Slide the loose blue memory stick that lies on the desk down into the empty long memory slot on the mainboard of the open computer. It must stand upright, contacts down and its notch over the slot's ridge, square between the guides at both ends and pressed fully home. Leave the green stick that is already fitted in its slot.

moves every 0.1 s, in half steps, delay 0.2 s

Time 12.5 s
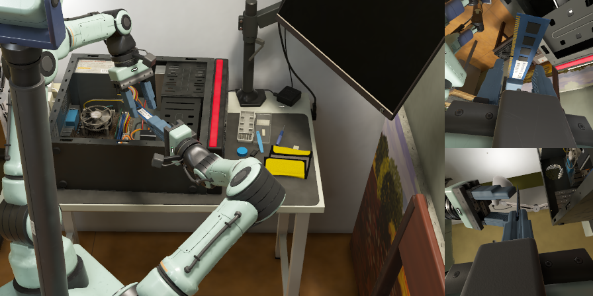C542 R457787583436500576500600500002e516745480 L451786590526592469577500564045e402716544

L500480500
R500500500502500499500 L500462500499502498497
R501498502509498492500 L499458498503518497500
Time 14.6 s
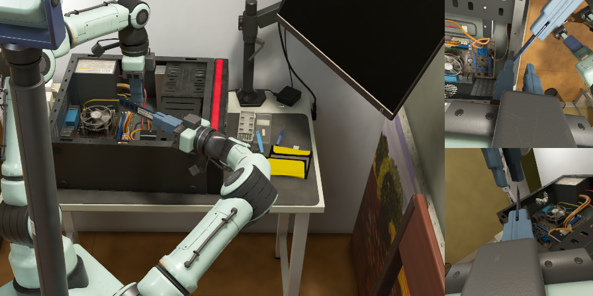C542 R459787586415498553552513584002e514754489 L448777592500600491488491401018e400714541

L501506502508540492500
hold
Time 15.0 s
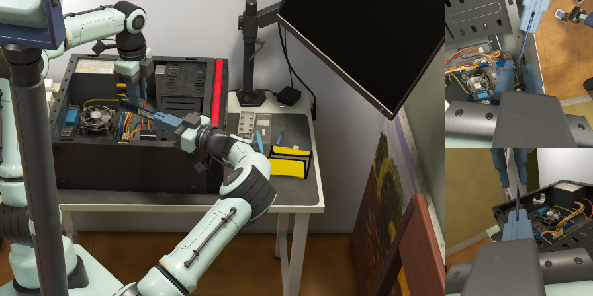C542 R459787586414500551551500586002e513755489 L449779593504600497452499412018e397712538

hold
hold
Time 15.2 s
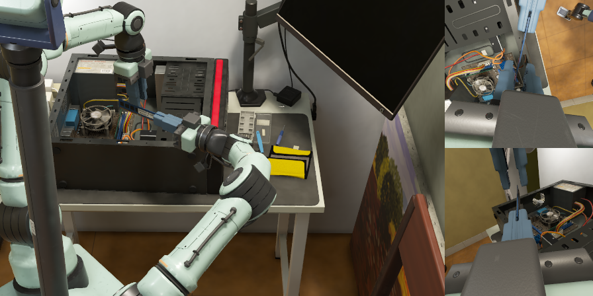C542 R459787586414500551551500586002e513755489 L448779593505600497450500414018e397712538

L500510500
L500520500
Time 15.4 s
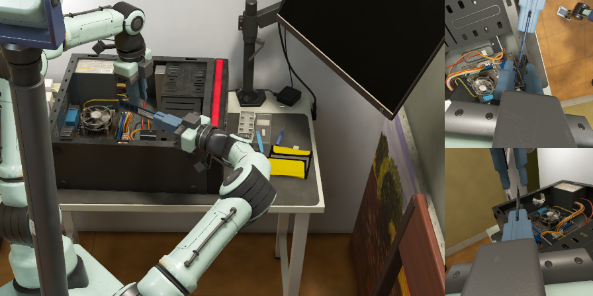C542 R459787586414500551551500586002e513755489 L449779593505600497450500414018e397712538

L497526499
L497524499498502501500
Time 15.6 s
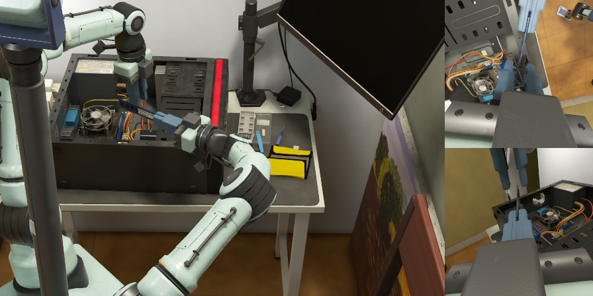C542 R459787586414500551551500586002e513755489 L449780593505600497450500414018e397712538

L498518501
L500514500
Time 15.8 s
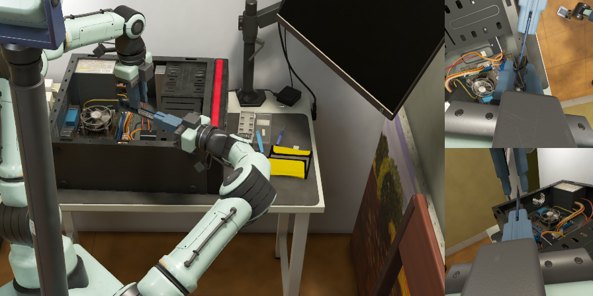C542 R459787586414500551551500586002e513755489 L448782593504600497450500414018e398712538

hold
hold
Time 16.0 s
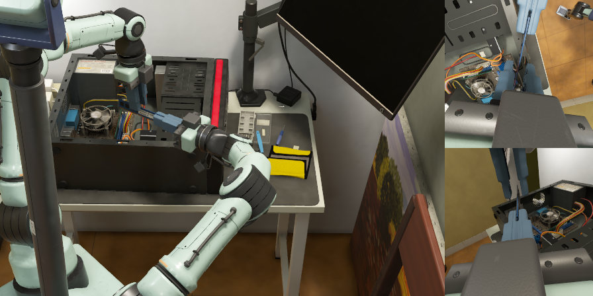C542 R459787586414500551551500586002e513755489 L448784593504600496449499414018e398713539

hold
L500500500500500500482
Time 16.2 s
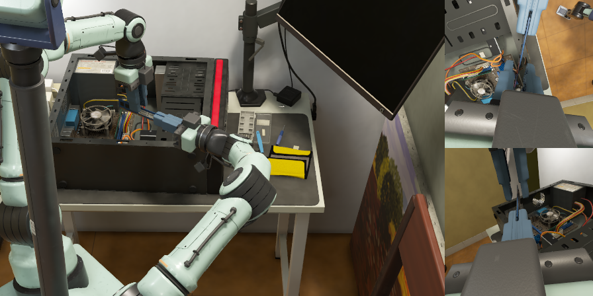C542 R459787586414500551551500586002e513755489 L448784593504600496449499414018e398713539

hold
hold
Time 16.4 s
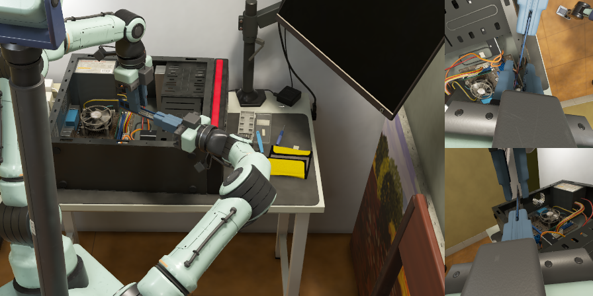C542 R459787586414500551551500586002e513755489 L448784593504600496449499414016e398713539

hold
hold
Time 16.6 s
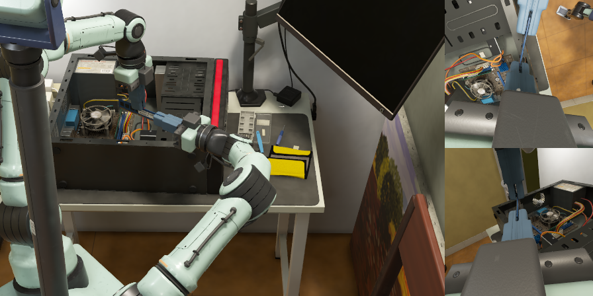C542 R459787586414500551551500586002e513755489 L448784593504600496449499414002e398713539

hold
R500500500500500500523
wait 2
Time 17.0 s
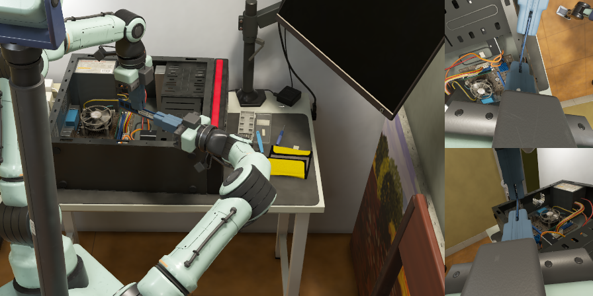C542 R459787586414500551551500586014e513755489 L448784593504600496449499414002e398713539

hold
R509500496 L493494505
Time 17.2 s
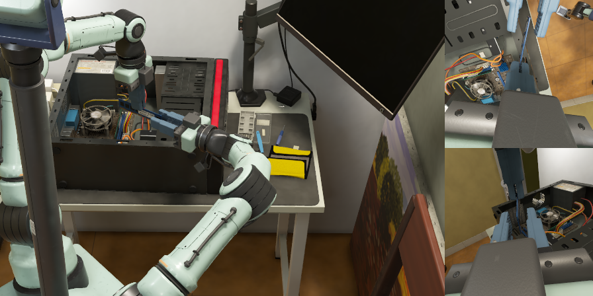C542 R459787586414500551551500586025e513755489 L448784593504600496449499414002e398713539

R524500485 L481484512
R545500474 L463480531500486500500
R558500464e520488472 L451484554500462500500
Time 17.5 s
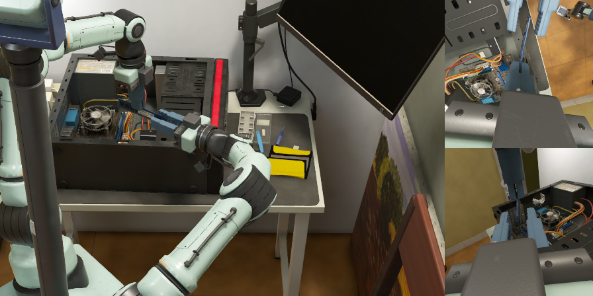C542 R460787586414500551551500586025e513755489 L448784593504600496449499414002e398713539

R565500463500500500517 L448500572501436502500
R560500463 L455518583501416502500
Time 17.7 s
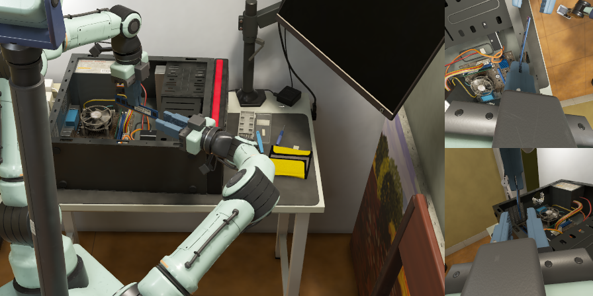C542 R464787584414500551551500586025e515754487 L445782596504600496452499412002e397713539

R554500468500498500523 L464528583503406501500
R544500475 L469532579502400499500
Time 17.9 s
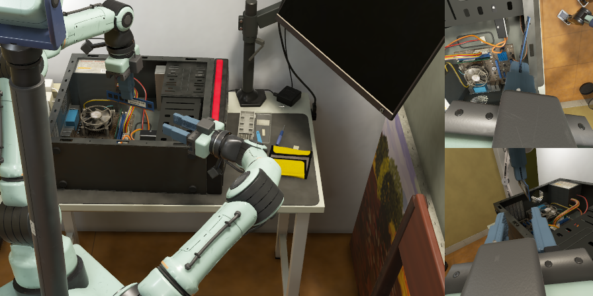C542 R470787580414500551551500586042e517753484 L439783604504600497476499403002e397715542

R531500482 L471532574502400499500
R516500491500500500500 L472532571500400500500
